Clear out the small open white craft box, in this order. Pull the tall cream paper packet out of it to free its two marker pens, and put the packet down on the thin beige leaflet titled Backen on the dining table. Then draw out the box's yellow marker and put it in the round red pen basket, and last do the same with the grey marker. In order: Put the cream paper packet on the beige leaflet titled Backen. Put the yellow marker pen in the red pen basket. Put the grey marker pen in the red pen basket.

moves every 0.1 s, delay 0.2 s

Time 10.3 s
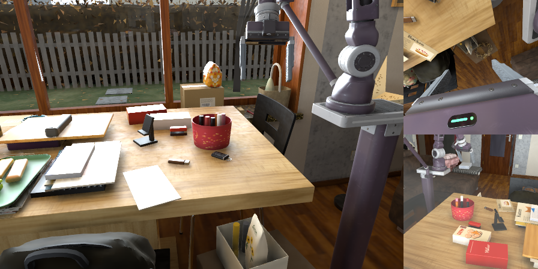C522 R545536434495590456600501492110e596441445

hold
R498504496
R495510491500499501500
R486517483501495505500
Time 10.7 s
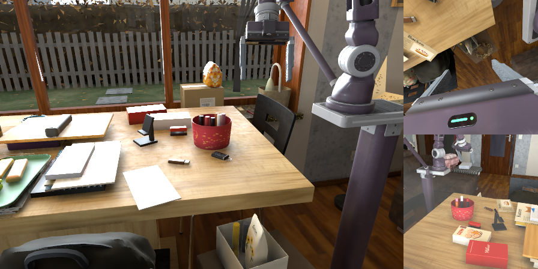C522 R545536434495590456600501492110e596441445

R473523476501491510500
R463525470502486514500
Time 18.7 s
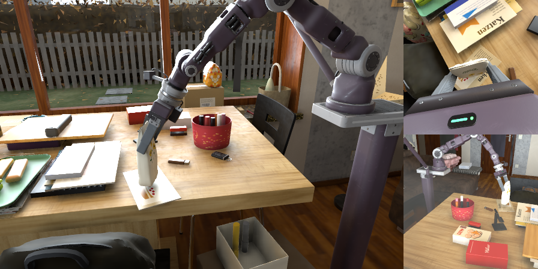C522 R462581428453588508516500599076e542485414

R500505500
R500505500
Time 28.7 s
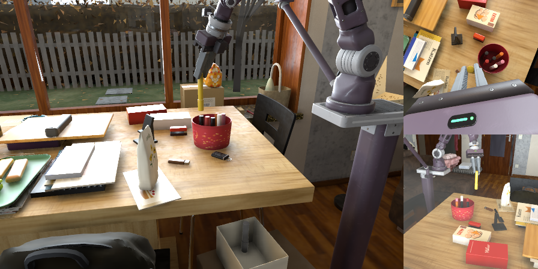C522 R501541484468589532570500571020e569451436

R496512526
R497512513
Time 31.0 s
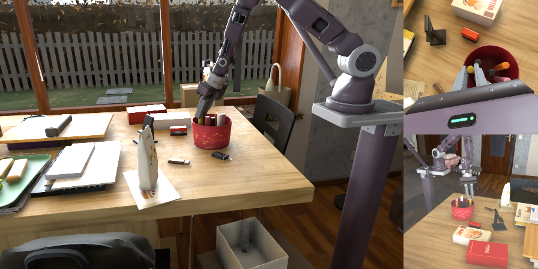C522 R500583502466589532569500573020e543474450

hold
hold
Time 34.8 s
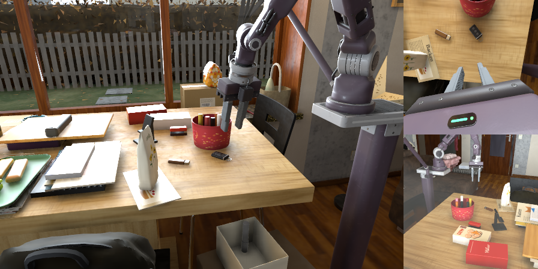C522 R524573436490597522590500543038e568462404

R515534461507509502500
R513539466508509503500
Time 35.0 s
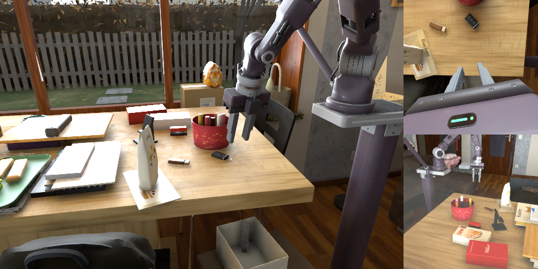C522 R528578426490596526593500537038e573468393

R511544473509508503500e514553461
R508549479508506502500e506552472
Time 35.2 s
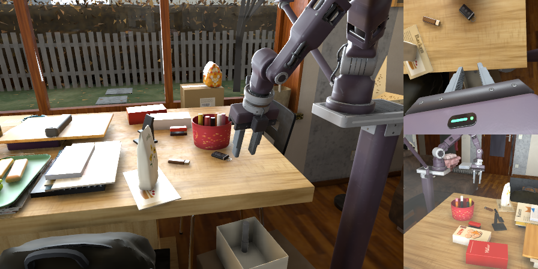C522 R531586418490594533595500530038e577477381

R505552485504503501500e498549482
R503554491e494547488
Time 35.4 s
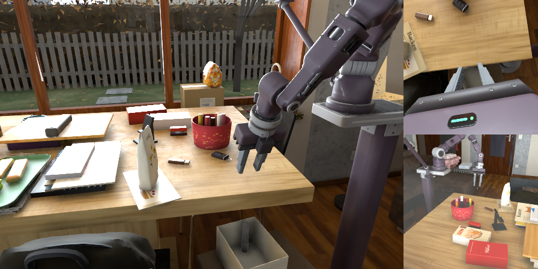C522 R533595412491591540597500524038e580489372

R502553495e491544493
R501550498e491541497
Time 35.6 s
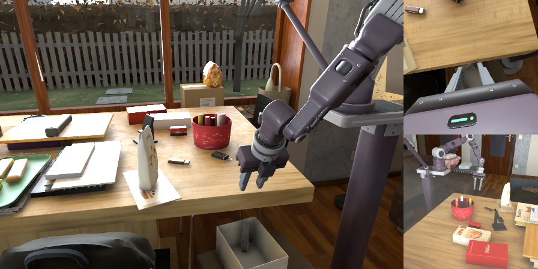C522 R535606408491589545598499521038e580500368

R500538500e493531499
R499524500499500501500e495519500
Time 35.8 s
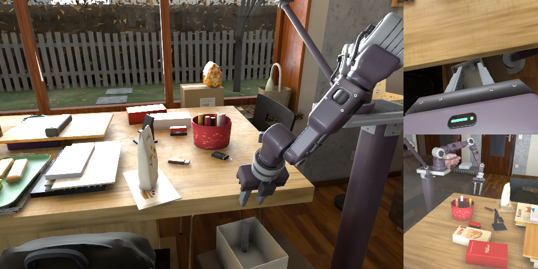C522 R535618407491589545598499521038e579511366

R500512499
hold
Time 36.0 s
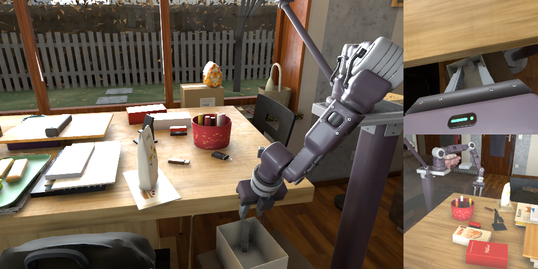C522 R535627407491589545598499521038e577519366

hold
hold
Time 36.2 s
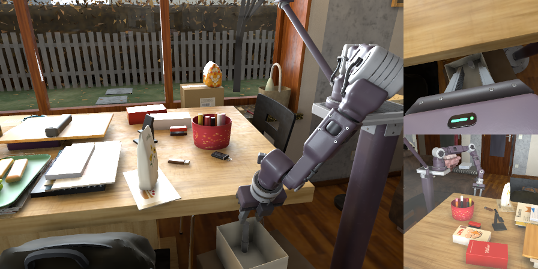C522 R535630407491589545598500521038e577521366

R499507504
R498515508
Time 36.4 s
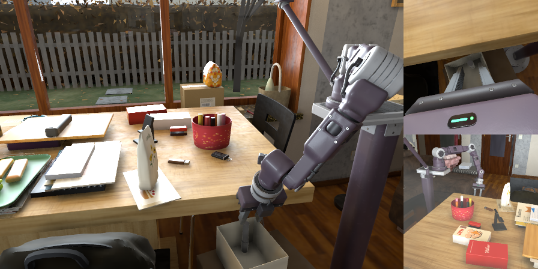C522 R535630407490589544598500521038e577521366

R497519510
R497520510
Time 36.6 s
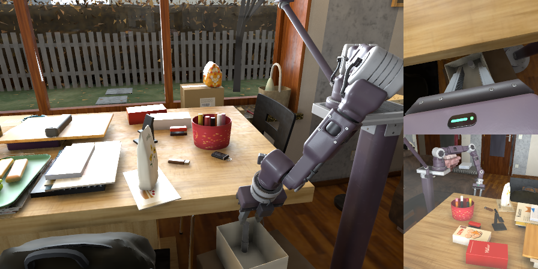C522 R535631408491589544598500521038e576522366

R498517509
R499513507
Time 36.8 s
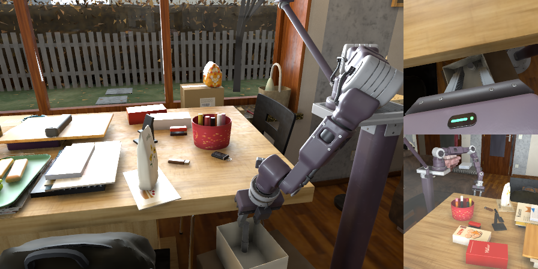C522 R534635410491589544598500521038e575526367

R500507504
hold
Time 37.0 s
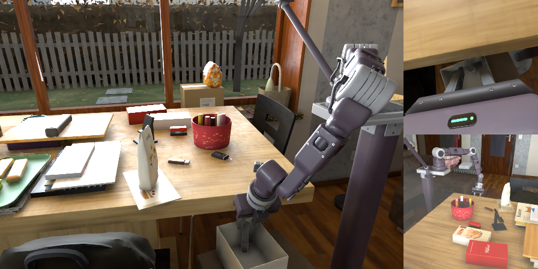C522 R534639412491589544598500521038e573529367

hold
R500500500500500500462
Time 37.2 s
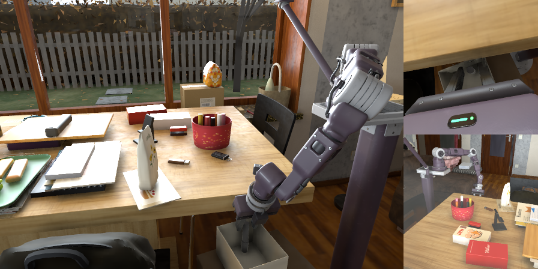C522 R534641413491589544598500521038e573531368

hold
hold
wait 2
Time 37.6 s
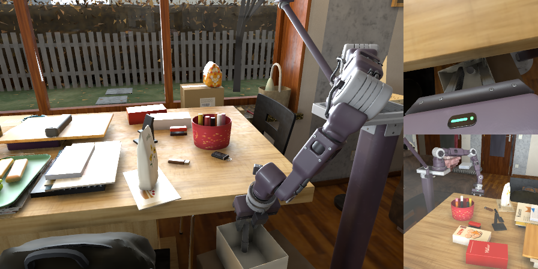C522 R534641413491589544598500521038e573531368

hold
hold
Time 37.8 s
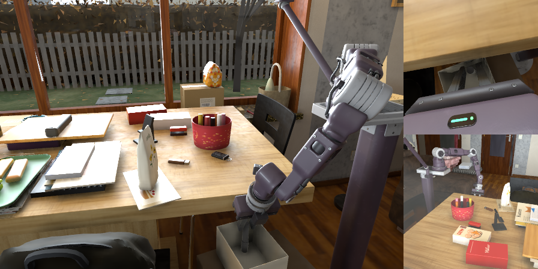C522 R534641413491589544598500521019e573531368

hold
R500492495
R501483490
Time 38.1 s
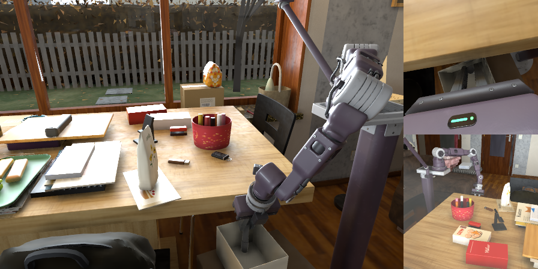C522 R534641413491589544598500521019e573531368

R502474489
R503468490
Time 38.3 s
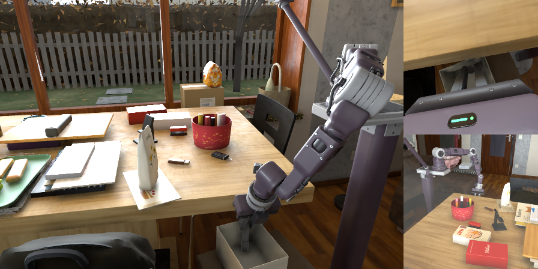C522 R534638412490589544598500521019e573530368

R502458494
R501450497
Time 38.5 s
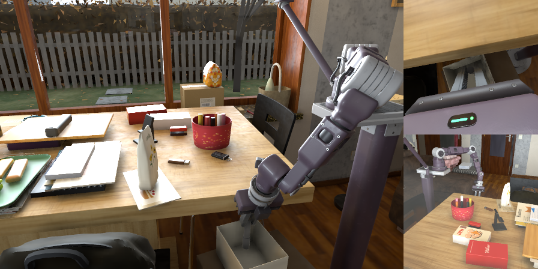C522 R534632409490589544598501521019e575525367

R500446499
R499444500
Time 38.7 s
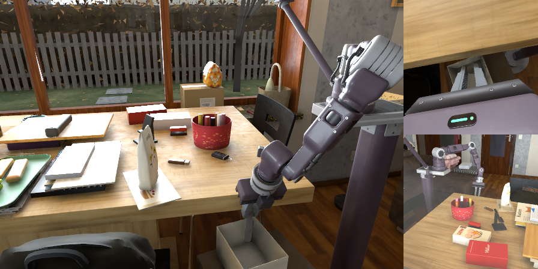C522 R535623408490590543598501521019e577517366

R494445498501498499500e506451513
R487447495501496499500e500452519
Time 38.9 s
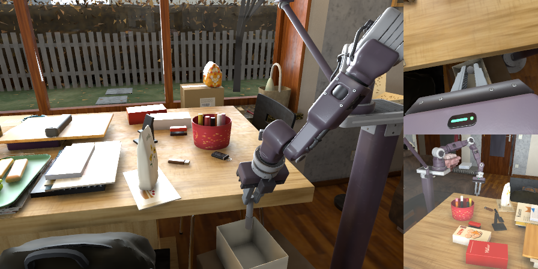C522 R535611408490590543598501521019e579506367

R478449492501495500500e499460519
R472452491501493501500e499469517
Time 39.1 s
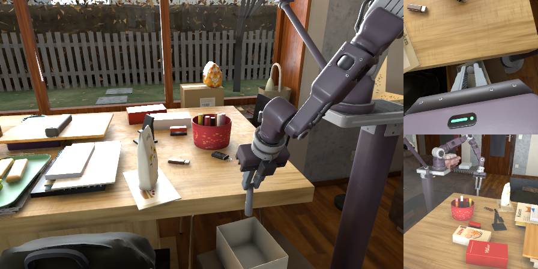C522 R533599407490590543597500523019e581496369

R468454494501491500500
R466454500501490500500
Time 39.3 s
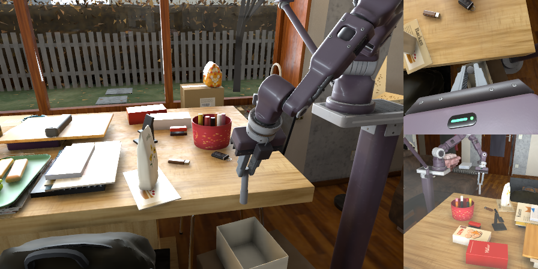C522 R528588405488590543596500527019e580486374

R465456509501490500500
R466458518500490501500
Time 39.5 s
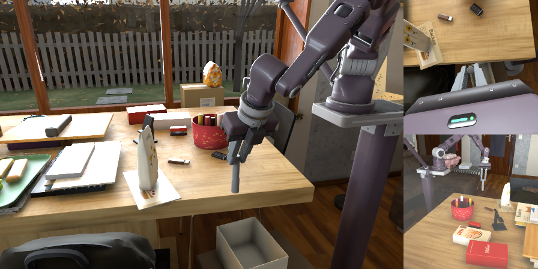C522 R521578404485590542594500534019e580480378

R467463527500490501500
R469467535501490501500
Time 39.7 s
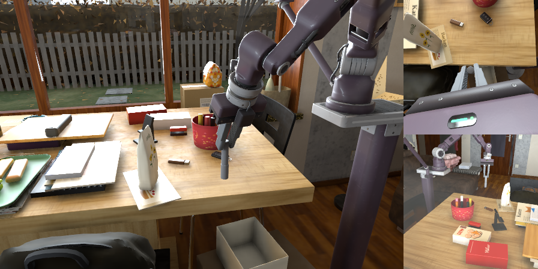C522 R514569406482589541591499541019e578475382

R472473542501490500500
R476477546500490500500
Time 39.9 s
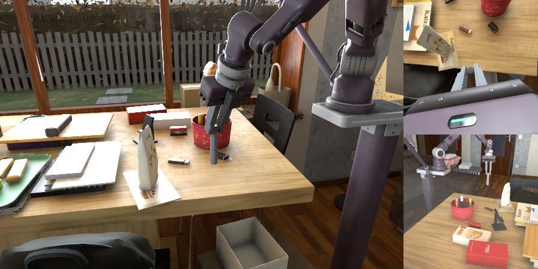C522 R507562413479590539588500547019e575470388

R480482548500491501500
R483485551501492501500
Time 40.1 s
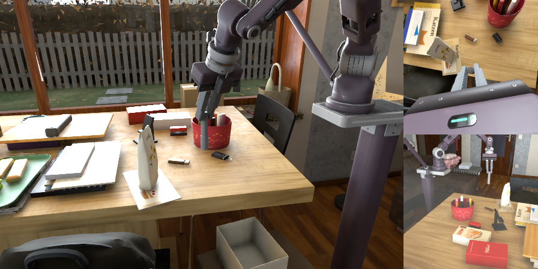C522 R502556422477590538584500554019e572466395

R486488553501492501500
R489491554501491500500
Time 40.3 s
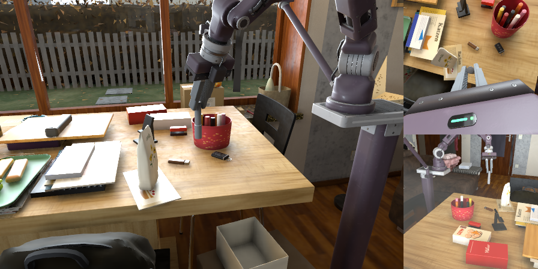C522 R498552433474590536581500559019e570462402

R493494554500491500500
R496495555500491500500
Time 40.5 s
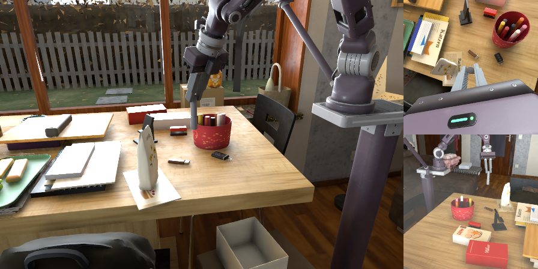C522 R495550444471589534577500564019e568460409

R500496555500491501500
R503498555501490501500
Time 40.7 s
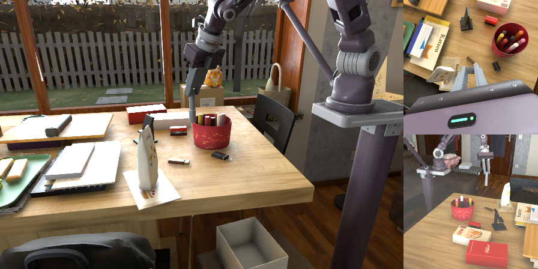C522 R494549456469590532572500569019e566457417

R507499554501490500500
R511499554500490500500
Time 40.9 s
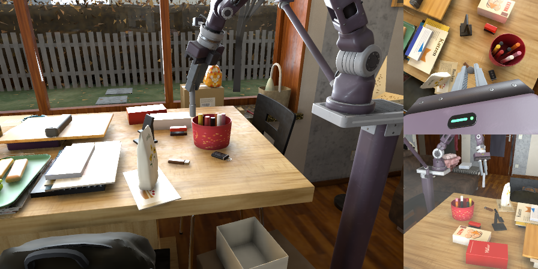C522 R494548468466589529567501575019e565455425

R516499553500489500500
R521500551500488500500
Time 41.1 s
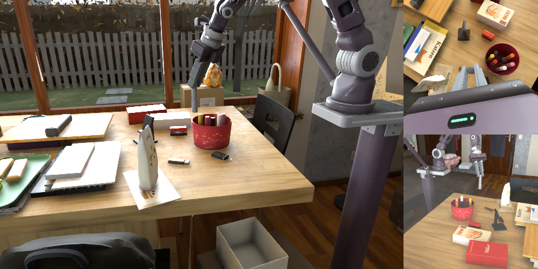C522 R496548479464589527561500579019e565453434

R524501550500488500500
R523503549500489500500
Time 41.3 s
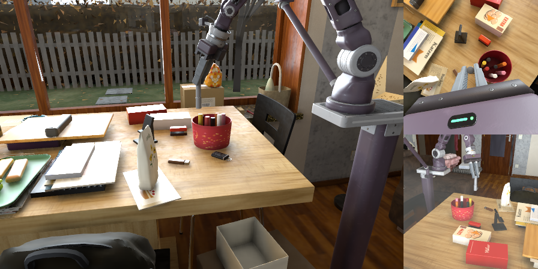C522 R498548488462589525556500583019e567452445

R515506547501492500500
R506510544501495500500
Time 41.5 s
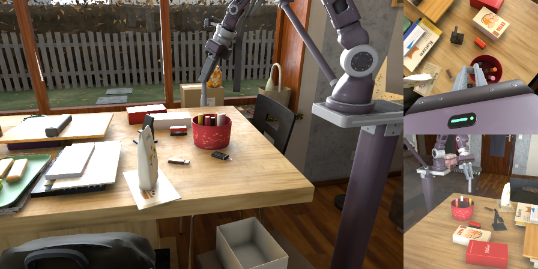C522 R504548501460589520546501589019e571451456

R500513531
R498513517
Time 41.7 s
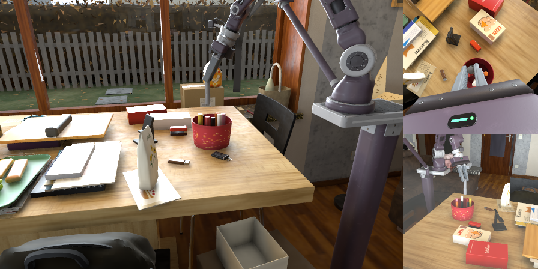C522 R507550511459589518541500591019e573452466

R499508507
hold
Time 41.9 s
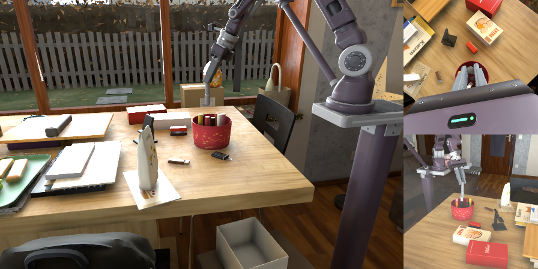C522 R507553516458589518540500592019e573454473

hold
hold
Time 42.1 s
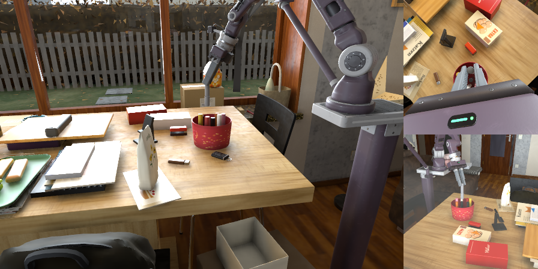C522 R506554517458589518540500592019e572456474

R500508501
R499517502
R499526501
